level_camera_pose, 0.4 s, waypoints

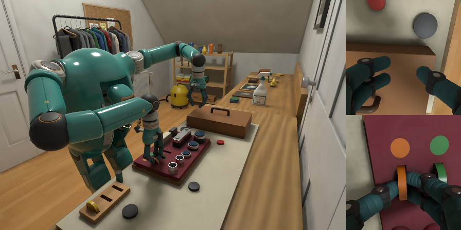R -81 445 641, 2 100 4, 50 -5 86, 4, tips 0 -12 145, 12 9 146, -12 9 146. L 127 342 1006, 0 100 0, -87 0 49, 30, tips 0 24 145, 12 -23 147, -12 -23 147. Base. Camera 508, -1 37 93, 100 2 0
R480611410502600504550495586004t500500500i500500500m500500500 L532586502500600500413500549030t500500500i500500500m500500500 B500500500

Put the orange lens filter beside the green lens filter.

R480611410502600504550495586008t500497500i500503500m500503500 L532586502500600500413500549031m500501500
